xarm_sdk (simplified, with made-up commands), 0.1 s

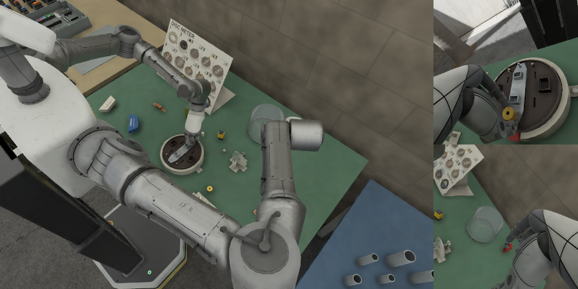R 525 -438 312, 0 0 -100, 87 50 0, 54, tips 11 2 134, 16 99 135, 7 47 80, -11 43 71. L 432 -78 70, 1 1 -100, 85 52 1, 13, tips 15 -31 134, 17 -73 136, 7 -48 68, -11 -47 60. Base. Camera 28 -598 1044, 39 36 -84, 68 -73 1
right.set_servo_cartesian([524.8, -438.5, 312.0, -179.9, -0.3, 120.1])
right.set_gripper_position(445)
right.move_thumb(10.7, 2.4, 133.6)
right.move_index(16.4, 99.2, 135.4)
right.move_middle(6.9, 46.7, 80.2)
right.move_ring(-10.8, 43.4, 70.9)
left.set_servo_cartesian([431.7, -78.3, 70.0, 179.2, -0.5, 121.4])
left.set_gripper_position(108)
left.move_thumb(15.4, -31.1, 134.1)
left.move_index(17.3, -72.6, 135.8)
left.move_middle(7.1, -48.3, 67.6)
left.move_ring(-10.6, -46.9, 60.1)
base.move(0.0, 0.0, 0.0)

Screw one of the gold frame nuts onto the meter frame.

right.set_servo_cartesian([524.8, -438.5, 312.0, -179.9, -0.2, 120.1])
right.set_gripper_position(447)
right.move_thumb(10.7, 2.3, 133.6)
right.move_index(16.4, 99.3, 135.4)
right.move_middle(6.9, 47.1, 80.0)
right.move_ring(-10.8, 43.5, 70.3)
left.set_servo_cartesian([430.9, -78.4, 70.0, 179.7, -0.1, 149.9])
left.set_gripper_position(117)
left.move_thumb(15.4, -29.5, 134.1)
left.move_index(17.3, -72.9, 135.4)
left.move_middle(7.1, -47.3, 71.1)
left.move_ring(-10.6, -45.4, 63.2)
base.move(-0.1, 0.0, 0.0)
